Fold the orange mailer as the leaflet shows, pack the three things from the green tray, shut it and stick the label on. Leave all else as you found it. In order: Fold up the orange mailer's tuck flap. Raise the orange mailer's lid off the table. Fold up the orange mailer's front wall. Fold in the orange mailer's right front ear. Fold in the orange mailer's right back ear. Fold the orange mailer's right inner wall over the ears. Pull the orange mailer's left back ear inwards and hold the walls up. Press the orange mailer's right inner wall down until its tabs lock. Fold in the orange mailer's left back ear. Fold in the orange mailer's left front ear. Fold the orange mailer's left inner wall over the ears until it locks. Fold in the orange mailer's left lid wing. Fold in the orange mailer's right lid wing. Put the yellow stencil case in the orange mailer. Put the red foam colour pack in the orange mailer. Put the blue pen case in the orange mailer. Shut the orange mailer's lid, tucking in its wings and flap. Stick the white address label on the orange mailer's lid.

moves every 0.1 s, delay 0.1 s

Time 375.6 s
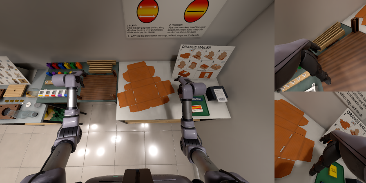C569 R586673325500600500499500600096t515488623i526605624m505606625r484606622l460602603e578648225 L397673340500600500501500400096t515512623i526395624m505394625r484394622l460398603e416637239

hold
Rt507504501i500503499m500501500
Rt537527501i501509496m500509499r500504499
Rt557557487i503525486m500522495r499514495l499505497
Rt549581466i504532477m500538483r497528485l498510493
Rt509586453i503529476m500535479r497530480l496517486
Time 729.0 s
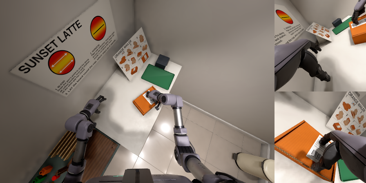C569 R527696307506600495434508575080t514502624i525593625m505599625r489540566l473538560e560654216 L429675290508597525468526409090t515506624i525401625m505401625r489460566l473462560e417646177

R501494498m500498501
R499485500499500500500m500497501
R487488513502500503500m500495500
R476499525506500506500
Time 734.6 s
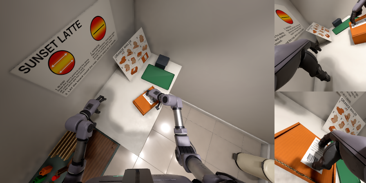C569 R525697312496600504435494576065t515506624i524586625m505586625r489540566l473538560e561654216 L429675290508597525468526409090t515506624i525401625m505401625r489460566l473462560e417647177

R501499497
R503483495502500502500t499504501
R506467492504500503500t500502500
R512462487504499503500t500499500
R515463482504499504500
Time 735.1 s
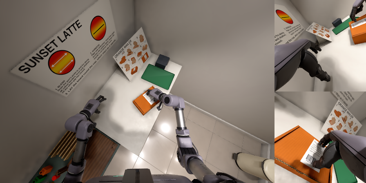C569 R527688310494600508435490575062t515510625i524586625m505586625r489540566l473538560e567653212 L429675290509597525468526409090t515506624i525401625m505401625r489460566l473462560e417646177

R517466479504500504500
R518467478504500504500
R519467477503500504500
R517472480503500503500
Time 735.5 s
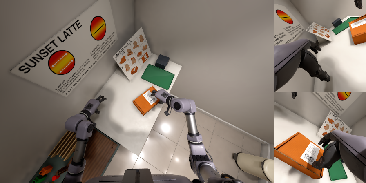C569 R534673301488598514435482574063t514508625i524586625m505586625r489540566l473538560e585648204 L429675290509597525468526409090t515506624i525401625m505401625r489460566l473462560e417646177

R509485490
hold
hold
hold
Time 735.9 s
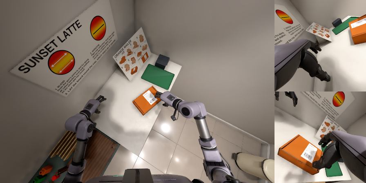C569 R537667297486598516436479574063t514508625i524586625m505586625r489540566l473538560e591645203 L429675290508597525468526409090t515506624i525401625m505401625r489460566l473462560e417646177

hold
hold
hold
hold
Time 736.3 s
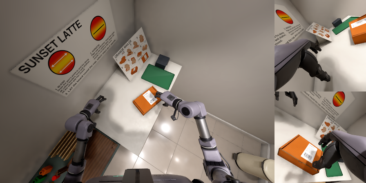C569 R537667297487598516436479574063t514508625i524586625m505586625r489540566l473538560e591645203 L429675290508597525468526409090t515506624i525401625m505401625r489460566l473462560e417646177

hold
hold
hold
hold
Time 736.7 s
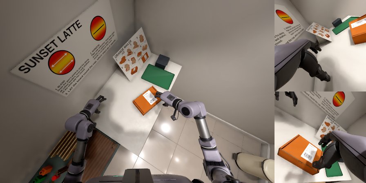C569 R537667297487598516436479574063t514508625i524586625m505586625r489540566l473538560e591645203 L429675290508597525468526409090t515506624i525401625m505401625r489460566l473462560e417646177

hold
hold
hold
hold
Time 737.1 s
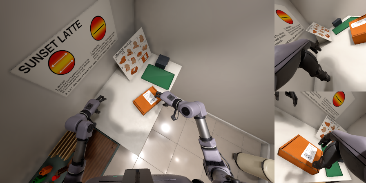C569 R537667297487598516436479574063t514508625i524586625m505586625r489540566l473538560e591645203 L429675290508597525468526409090t515506624i525401625m505401625r489460566l473462560e417646177

done
